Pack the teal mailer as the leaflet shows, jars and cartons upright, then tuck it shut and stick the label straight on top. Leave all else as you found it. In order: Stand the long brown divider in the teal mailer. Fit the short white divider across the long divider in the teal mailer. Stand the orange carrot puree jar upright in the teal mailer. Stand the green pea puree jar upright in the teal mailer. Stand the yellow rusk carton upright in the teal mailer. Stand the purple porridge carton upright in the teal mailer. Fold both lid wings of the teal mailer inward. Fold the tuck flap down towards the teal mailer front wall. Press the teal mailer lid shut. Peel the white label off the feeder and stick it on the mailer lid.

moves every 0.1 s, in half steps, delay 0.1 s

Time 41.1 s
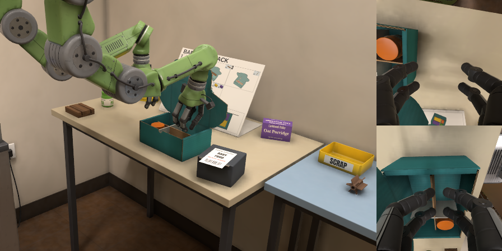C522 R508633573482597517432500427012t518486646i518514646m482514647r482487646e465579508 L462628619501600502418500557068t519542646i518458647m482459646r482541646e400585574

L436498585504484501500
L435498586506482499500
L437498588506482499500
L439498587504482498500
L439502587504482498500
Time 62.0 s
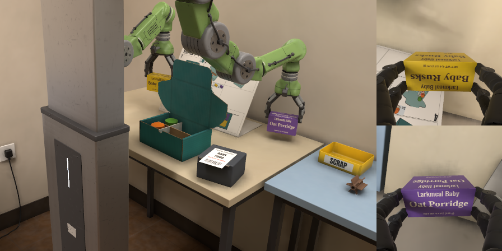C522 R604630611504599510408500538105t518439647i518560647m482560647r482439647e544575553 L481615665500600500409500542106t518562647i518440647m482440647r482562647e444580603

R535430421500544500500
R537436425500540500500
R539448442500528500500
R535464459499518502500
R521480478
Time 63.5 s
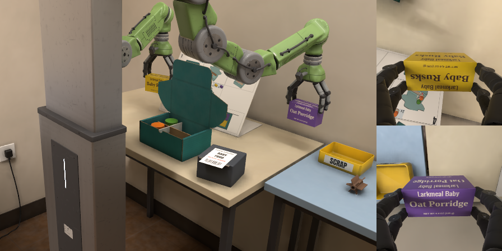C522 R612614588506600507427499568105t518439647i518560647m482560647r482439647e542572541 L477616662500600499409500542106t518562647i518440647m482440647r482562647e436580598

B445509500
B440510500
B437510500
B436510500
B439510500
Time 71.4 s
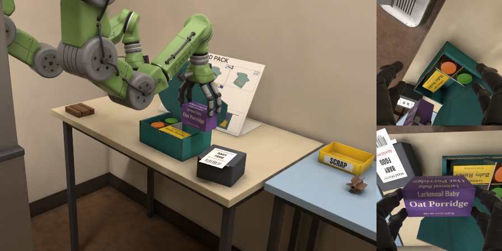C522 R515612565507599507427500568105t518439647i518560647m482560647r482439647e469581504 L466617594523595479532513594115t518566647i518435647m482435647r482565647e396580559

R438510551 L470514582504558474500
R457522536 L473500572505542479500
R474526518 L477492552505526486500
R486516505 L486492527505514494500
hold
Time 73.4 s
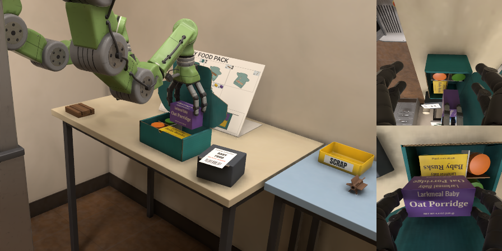C522 R510620584507600507427500569105t518439647i518560647m482560647r482439647e471581515 L460619612531591471568500573115t518566647i518435647m482435647r482565647e396577569

R512548514
R501556506
R493554503503500500500
R490546503
R493536503
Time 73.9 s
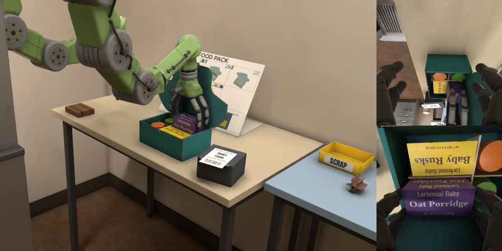C522 R511634587507599507427500569105t518439647i518560647m482560647r482439647e471583515 L460619612531591471568500573115t518566647i518435647m482435647r482565647e396577569

R497526500
R498512499
L500498497
R498498496
hold
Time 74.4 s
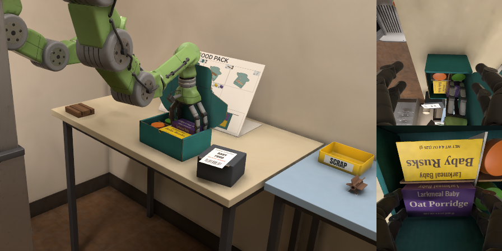C522 R511638588507599508427500569105t518439647i518560647m482560647r482439647e471584514 L460619612531591471568500573115t518566647i518435647m482435647r482565647e396577569

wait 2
R498498499t500503500i500493501m500493501r500508501
R497498500t500499500i500500501m500500501r500500501
Ri500501500m500501500r500499500
R498494499t500499500i500502500m500502500r500499500
R498482496t500498500i500502500m500502500r500499500
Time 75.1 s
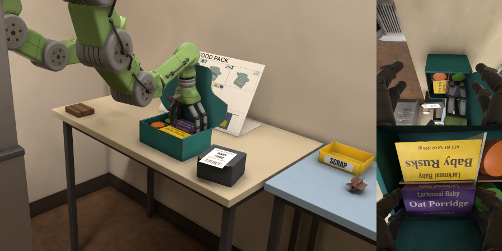C522 R510638588507599508427500569109t518437647i518562647m482562647r482437647e471584515 L460619612531591471568500573115t518566647i518435647m482435647r482565647e396577569

R496470495r500498500
R495464494m500502500r500499500
R494464491i500501500
R496476492
Rm500501500
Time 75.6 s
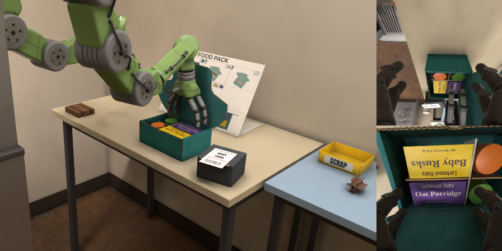C522 R509630587507599508427500569113t518435647i518564647m482564647r482436647e470584514 L460619612531591471568500573115t518566647i518435647m482435647r482565647e396577569

Rr500499500
hold
R500498497t500503500i500499500m500498500r500502500 Lt500496500i500501500m500502500r500498500
R498490489500496500500t500509500i500493500m500492500r500508500 L497492498t500491500i500507500m500507500r500492500
R495484476500490503500t500512500i500490500m500489500r500511500 L492484497t500488500i500511500m500511500r500489500
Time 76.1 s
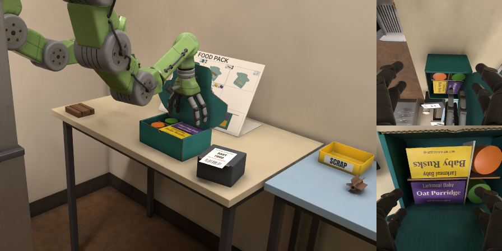C522 R509630586507599508427500568111t518436647i518564647m482564647r482436647e470584514 L460619612531591471568500573112t518564647i518435647m482436647r482564647e396577569

R491488461500484503500t500510500i500490500m500489500r500511500 L490480497t500491500i500510500m500511500r500489500
R492492450503480502500t500506500i500490500m500489500r500511500 L491478496t500494500i500510500m500511500r500489500
R496494440502474504500t500504500i500490500m500489500r500511500 L494474498t500496500i500511500m500511500r500489500
R504492436504468505500t500504500i500490500m500489500r500511500 L496472502t500496500i500511500m500511500r500489500
R516484440504464505500t500506500i500489500m500489500r500512500 L501470508t500494500i500511500m500511500r500489500
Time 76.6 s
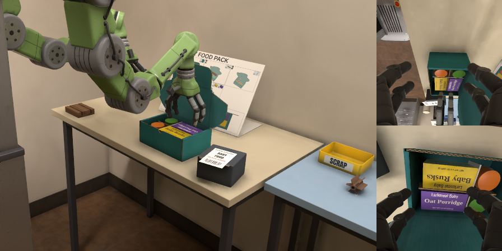C522 R508627574503599511415497553083t518449647i518548647m482547647r482453647e468587503 L458613612531591471568500573084t518551647i518451647m482453647r482547647e396574569

R525474444504462505500t500507500i500489500m500489500r500512500 L508470513t500492500i500511500m500511500r500488500
R535468451506460505500t500508500i500489500m500488500r500512500 L513472517t500492500i500511500m500512500r500488500
R539466457506456505500t500508500i500488500m500488500r500512500 L517474517t500492500i500512500m500512500r500488500
R542464459506454505500t500509500i500488500m500488500r500512500 L520472520t500492500i500512500m500512500r500488500
R543462462509454504500t500512500i500489500m500494500r500506500 L522474521t500488500i500511500m500506500r500494500
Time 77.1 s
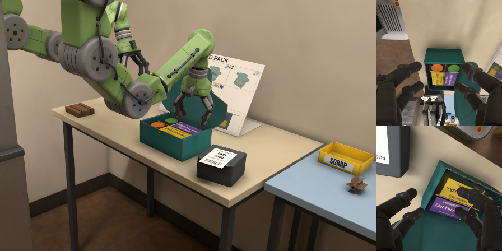C522 R515620562494599516403491522060t518459647i518534647m482532647r482468647e470585498 L461606616531591471568500573060t518542647i518466647m482467647r482532647e399570573

R543462464510456503500t500512500i500494500m500494500r500506500 L523478519t500488500i500506500m500506500r500494500
R543460467512456501500t500512500i500496500 L526482519t500488500i500504500
R544460470512454501500t500503499i500493498m500492498r500507498 L529486518t500498499i500506498m500507498r500493498
R546460474513456502500t500502500i500498500m500499500r500501500 L530490517501500498500t500495498i500511497m500511497r500489497
R549460484514458501500t500502500 L530496517t500499500i500502500m500501500r500499500
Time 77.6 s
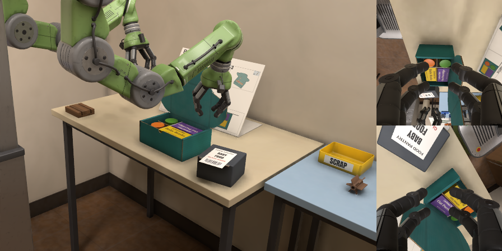C522 R528609553483596522404488475032t518474647i518522646m482521646r482479646e481574497 L469601622530591471568501573033t518527647i518478646m482478646r482522646e406565581

R551460495516458499500i500502500 L528500516t500494499i500503499m500503499r500497499
R547470517514460498500m500501500 L528502513t500500501i500495502m500495502r500506502
R539480538513464499500t500501500 L526504512t500499501i500496501m500496501r500504501
R527492552513468499500 L523504509t500500501
R516500556514472498500 L518504506
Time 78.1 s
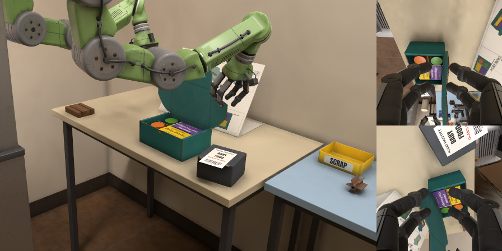C522 R539602556474593526418492444030t518477647i518523646m482523647r482477647e492565501 L476601626531591471569500573028t518524646i518479647m482479646r482521646e411564585

R508506550511478498500 L515506503
R502508541508484499500 L512506501
R499510532507490497500 L508508499
R498510520507494497500 L504508498
R496506509504496498500
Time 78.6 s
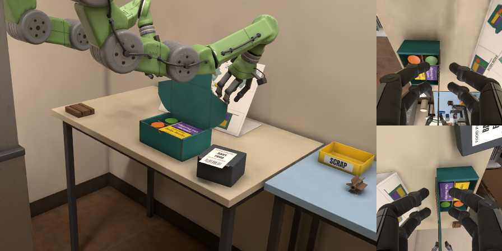C522 R543604569469591528430499428030t518477647i518523646m482523647r482477647e499563509 L481604627531591471569500573029t518523647i518478647m482477647r482522647e414564587

hold
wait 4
L497498498
hold
R497498498
hold
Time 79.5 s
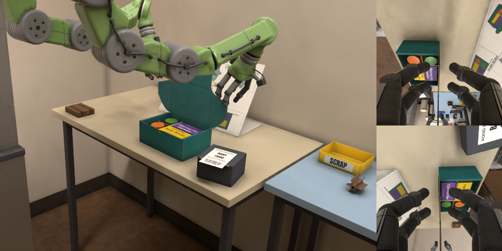C522 R542605570469591529431500427030t518477647i518523646m482523647r482477647e499564509 L481604627531591471568500573029t518523647i518478647m482477647r482522647e413564586

hold
R495510504t500503500i500498500m500497500r500503500 L502510494t500497500i500503500m500503500r500497500
R490524507500498500500t500505500i500496500m500495500r500506500 L505524489t500494500i500505500m500505500r500495500
R487532511t500505500i500496500m500495500 L507534487500498500500i500505500m500505500
R486532509t500505500i500496500m500495500r500506500 L508534489t500494500i500506500m500505500r500495500
R487528508t500505500i500496500m500495500r500506500 L508528489t500494500i500506500m500505500r500495500
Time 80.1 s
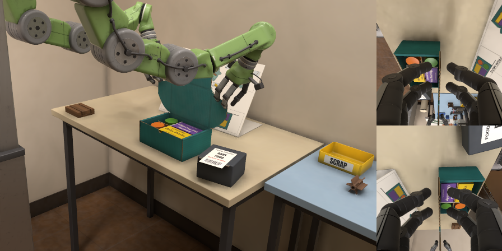C522 R541610572469591529432500427022t518482647i518520646m482518647r482482647e497567509 L482610625531591471568500573019t518517647i518482647m482482647r482518647e414567585

R489522505t500505500i500496500m500495500r500506500 L507522490t500494500i500506500m500505500r500495500
R493514503t500505500i500496500m500495500r500506500 L503514492t500494500i500506500m500505500r500495500
R494506501t500505500i500496500m500495500r500506500 L501506496t500494500i500506500m500505500r500495500
Rt500505500i500496500m500495500r500506500 Lt500494500i500506500m500505500r500495500
Rt500505500i500496501m500495500r500506500 Lt500495500i500506500m500505500r500495500
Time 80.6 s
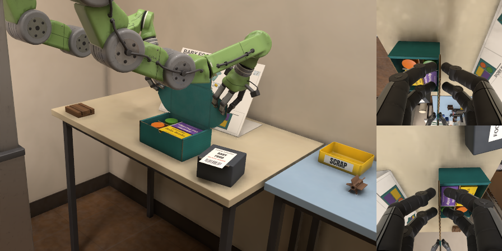C522 R539615573469591529432500427009t518489647i518514646m482512647r482491647e496568509 L484615624531591471568500574002t518508647i518490647m482488647r482511647e414568584

Rt500505500i500496501m500495500 Lt500500499i500501500m500505500r500495500
R497500498500502500500t500504500i500495500m500497500r500501499 L497498498500498500500i500501499m500506500r500495500
R493500493500516500500i500494499m500499499 L493498493500486500500t500492496i500511495m500509496r500492496
R487500488500532500500i500497499m500496499r500504499 L488498486500470500500t500484493i500520490m500516491r500484491
R480498483500544500500t500508496i500490496m500487495r500513495 L485500479500456500500t500480491i500526486m500523486r500477486
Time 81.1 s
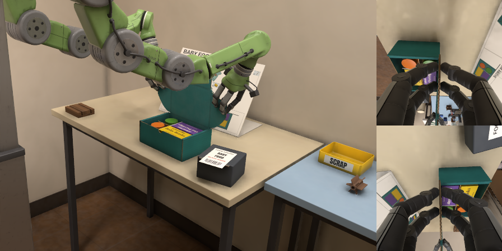C522 R538615573471591531426500432000t518493647i518509647m482510647r482493647e493572507 L484615623533591474562500578000t518507646i518492647m482492647r482507647e411571581

R474498481500552500500t500515492i500482490m500478489r500521489 L485498477500446500500
R469500485500560500500t500519489i500476486m500473484r500526485 L487498471500440500500m500523487r500479488
R468498489500564500500i500477487m500473485 L489498467500436500500i500524487
R466498493500564500500i500478488r500524486 L493498465498436499500
R466498495500566500500t500517491m500474486 L497498466500436497500
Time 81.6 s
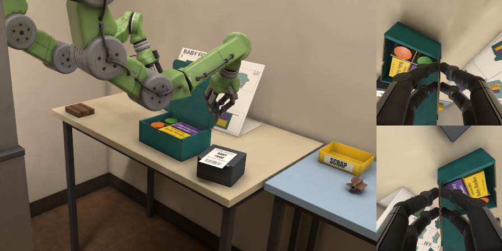C522 R532615569491591541402500479000t518495647i518508646m482508647r482495646e478583497 L481615617541591495514499599000t518506647i518493647m482493646r482506646e402582566

R464498499503566500500 L500500466500434497500
R463500500504564498500 L503500465501434496500
R465500504504562498500 L507502466504438495500
R465500507504560498500 L509502467504440495500
R470500511506556499500 L511502471502444494500
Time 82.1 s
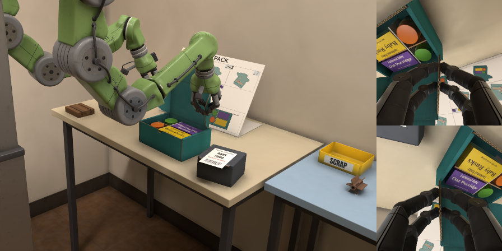C522 R524615569518590541407501537000t518495646i518508646m482508647r482495647e464589491 L481615609539590521456498590000t518506647i518493647m482493646r482506646e397587555

R475500511506548499500 L512502477502452494500
R477502508507538497500 L510502480503460492500
R480504503509530494500 L504504481506470492500
R481510496513518489500e468496459 L496510482512482487500e494508491
R479516488519508484500 L487518481518492481500e445522470
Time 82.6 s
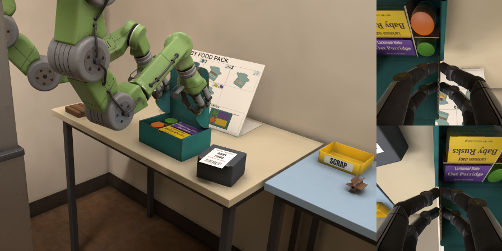C522 R519616571535586537428500569000t519495646i518508646m482508647r482495647e457591486 L483616604534586538426500567000t518506647i518493647m482493646r482506646e395589550

R476526478528502476500 L480528476528498471500e409522459
R474534474535500469500e437514390 L476536472536500467500e393522457
R476540475539500464500 L476542475539500464500
R479542478537500465500 L478544479537500465500
R483540483532500469500 L485542484534500470500
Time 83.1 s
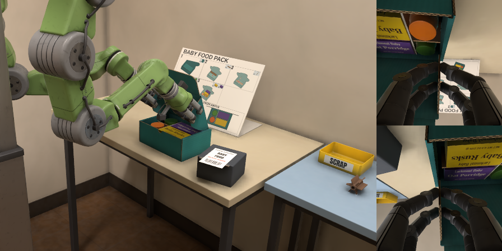C522 R514622566554564554429499571000t518495646i518508646m482508647r482495647e445593465 L479622599551564558424501565000t518506647i518493647m482493646r482506646e374593542

R487534488528498476500 L489536487529502474500
R491526491520498482500 L491528491521502481500
R494518495514498488500 L496518495514500488500
R496508499507500493500 L500510497507500493500
hold
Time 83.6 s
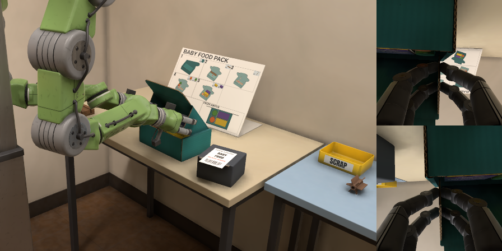C522 R511630563564538567428498570000t518495646i518508646m482508647r482495647e440593452 L476630596561538569425502566000t518506647i518493647m482493646r482506646e363595541

Rt500518490i500478489 L500500500
hold
Lt500486494i500519491m500517491r500483492
Lt500495498i500507497m500506497r500494497
Lt500501500i500499500m500499500r500501500
Lt500501500i500499500m500499500r500501500
Lt500502500i500498500m500498500r500501500
Lt500502500i500498500m500498500r500502500
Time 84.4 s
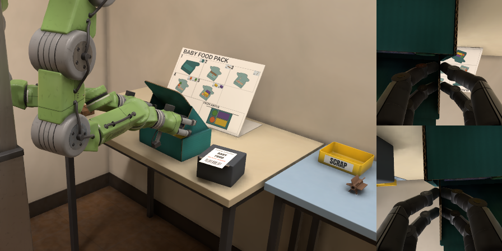C522 R511630563564538567429498570000t519495646i518508646m482508647r482495647e440593452 L476630595562537569425502566001t518508647i518491647m482491647r482509647e362595541

Lt500506499i500494499m500495499r500505499
Lt500511499i500491500m500491500r500511500
Lt500510499
Li500495500r500506500
L497498498t500501500r500501500
